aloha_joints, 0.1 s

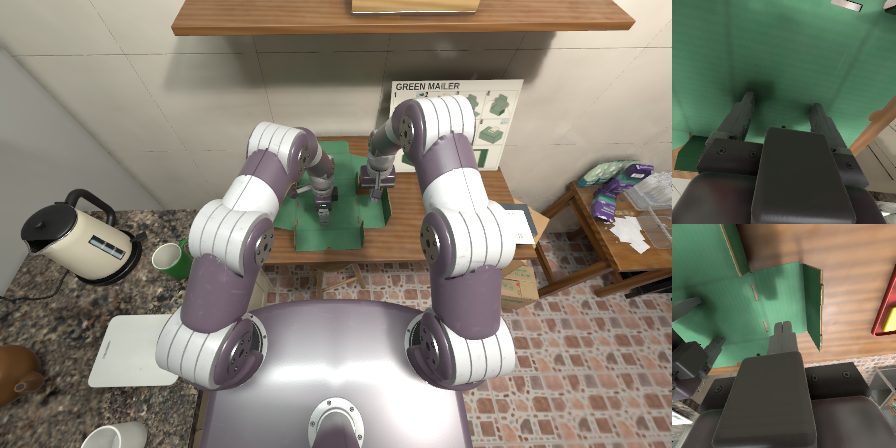R joints -9 46 16 82 -1 36 7, 510 -119 89, -1 -1 -100, 5 -100 1, 0. L joints -19 58 17 74 0 32 -68, 503 39 15, 0 0 -100, -100 -6 0, 80. Torso joints 843. Base. Head 0 60. Camera 7 -1 792, 50 0 -87, 0 -100 0
[-0.323, 1.005, 0.292, 1.293, 0.004, 0.551, -1.188, 0.85, -0.158, 0.799, 0.279, 1.437, -0.009, 0.636, 0.118, 0.00, 0.843, 0.000, 0.000, 0.000, -0.001, 1.048]

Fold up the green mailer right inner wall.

[-0.322, 1.024, 0.293, 1.281, 0.003, 0.545, -1.190, 0.85, -0.159, 0.803, 0.277, 1.431, -0.008, 0.640, 0.119, 0.05, 0.842, 0.000, 0.000, 0.000, -0.001, 1.048]
